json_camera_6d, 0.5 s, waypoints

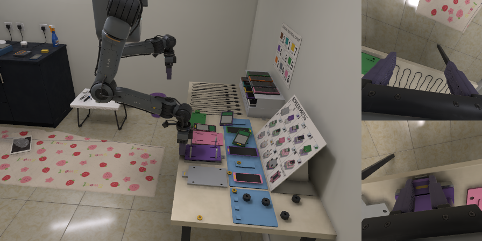R 8 144 1316, -3 86 51, 8 -51 86, 29. L -77 -293 1712, -3 86 52, -10 -52 85, 94. Base. Camera 828, 3 -86 -52
{"right": {"position": [0.008, 0.144, 1.316], "rotation": [-0.996, -0.066, 0.053, 0.080, -0.509, 0.857], "gripper": 0.029}, "left": {"position": [-0.077, -0.293, 1.712], "rotation": [-0.995, 0.021, -0.099, -0.096, -0.517, 0.851], "gripper": 0.094}, "base": [0.000, 0.000, 0.000]}

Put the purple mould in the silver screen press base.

{"right": {"position": [0.009, 0.145, 1.316], "rotation": [-0.997, -0.065, 0.052, 0.078, -0.509, 0.857], "gripper": 0.044}, "left": {"position": [-0.077, -0.293, 1.712], "rotation": [-0.995, 0.021, -0.100, -0.096, -0.516, 0.851], "gripper": 0.094}, "base": [0.000, 0.000, 0.000]}
